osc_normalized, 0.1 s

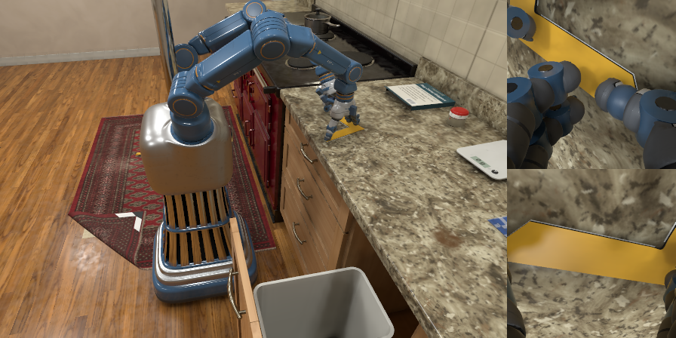R 559 -229 943, 8 5 -100, 86 50 9, 115, tips 0 -73 115, 15 70 118, -15 71 117. L 603 -97 942, 25 -54 -81, -57 59 -57, 8, tips 0 14 114, 15 -17 117, -15 -17 117. Camera 46 -1188 1548, 15 78 -61, 98 -20 -1

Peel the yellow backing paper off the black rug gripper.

[0.002, 0.003, -0.009, 0.000, 0.000, 0.000, -1.00, 0.000, 0.000, 0.000, 0.000, 0.000, 0.000, 0.000, 0.000, 0.000, 0.000, 0.000, 0.000, 0.000, 0.000, 0.000, 0.70, 0.000, 0.000, 0.000, 0.000, 0.000, 0.000, 0.000, 0.000, 0.000]
